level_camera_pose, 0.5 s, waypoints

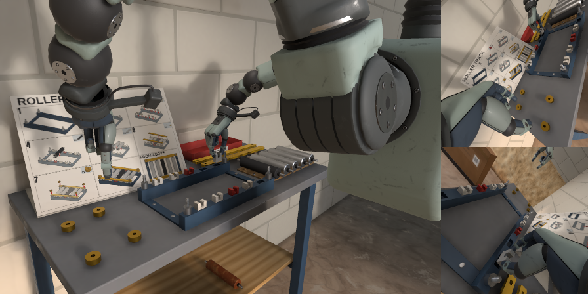R -2 299 908, 2 100 -1, -72 1 -70, 12, tips 13 22 104, 13 55 105, 5 38 53, -8 36 47. L -187 182 476, 1 100 1, 33 0 -94, 29, tips 13 -11 104, 12 -67 105, 5 -37 62, -8 -34 55. Base. Camera 375, 1 29 96, 100 -2 0
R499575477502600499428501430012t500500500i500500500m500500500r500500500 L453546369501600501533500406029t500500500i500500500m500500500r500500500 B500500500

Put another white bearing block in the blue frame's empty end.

R499576477501600499428500431000t501515496i502485495 Lt500501500m500500499r500500499
